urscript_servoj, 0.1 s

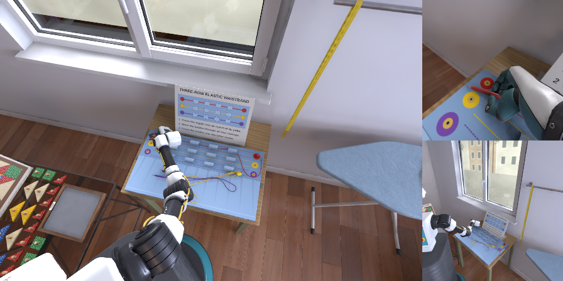R joints 28 24 55 39 -40 19, 599 -412 -3, 26 43 -87, 86 -51 0, 3, tips 18 34 106, 18 60 108, 6 43 74, -10 40 66, -22 39 59. Torso joints 359. Base. Camera -93 -279 1118, 39 -29 -88, -61 -79 -1
servoj([0.4861, 0.4119, 0.9638, 0.6792, -0.6953, 0.3273])
rq_move(247)
set_thumb([0.018, 0.034, 0.106])
set_index([0.018, 0.060, 0.108])
set_middle([0.006, 0.043, 0.074])
set_ring([-0.010, 0.040, 0.066])
set_little([-0.022, 0.039, 0.059])
set_torso([0.359])
set_base([0.000, 0.000, 0.0000])

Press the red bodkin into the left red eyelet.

servoj([0.4903, 0.4099, 0.9553, 0.6786, -0.6920, 0.3238])
rq_move(254)
set_index([0.018, 0.055, 0.108])
set_ring([-0.010, 0.041, 0.066])
set_little([-0.021, 0.039, 0.059])
